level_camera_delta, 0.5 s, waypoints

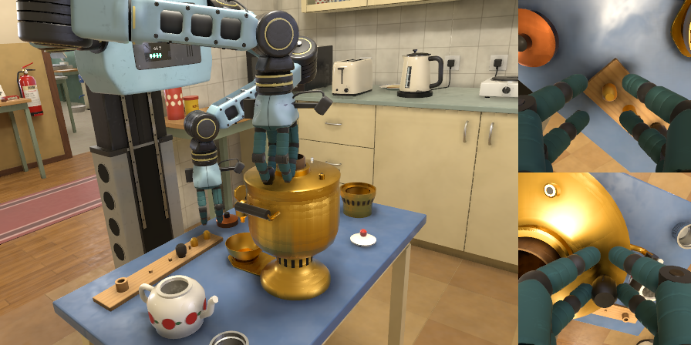R 20 219 639, 0 100 0, -32 0 -95, 6, tips 19 -11 131, 19 11 131, -19 17 131, -19 -18 131. L -142 405 882, 0 100 0, 18 0 -98, 28, tips 19 22 131, 19 -22 131, -19 -22 131, -19 22 131. Base. Camera 476, -2 33 95, 100 6 0

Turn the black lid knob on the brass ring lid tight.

R487500487500607501499t500500500i500501500m500482493r500518493 L500500500500500500499t500500500i500500500m500500500r500500500 B500500500
